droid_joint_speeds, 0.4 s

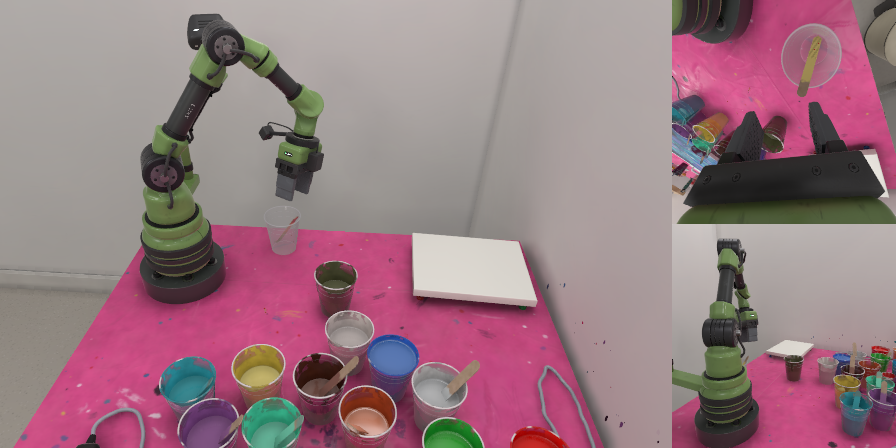R joints -24 27 111 -27 67 36, 236 83 189, -18 -21 -96, 39 88 -27, 57. Camera 371 -792 728, -4 81 -58, 100 6 2

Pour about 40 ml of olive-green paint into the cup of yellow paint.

[0.19, 0.39, -0.58, -0.41, 0.78, -1.00, 0.31]
